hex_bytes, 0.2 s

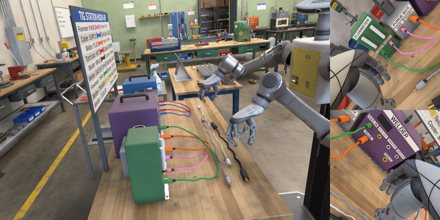R 215 451 1290, -1 98 20, -100 0 -8, 38, tips 14 24 134, 26 78 136, 7 78 135, -11 43 72. L 248 449 770, -1 98 -21, 100 0 -3, 38, tips 14 -24 134, 26 -78 135, 7 -77 135, -11 -44 72. Base. Camera 650, -3 36 93, 100 9 0

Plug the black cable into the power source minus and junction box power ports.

7FD809806800800800A3C8008008008008008008008008008008008008057F6803800800800A2E8008008008008008008008008008008008006AA6AB7FC
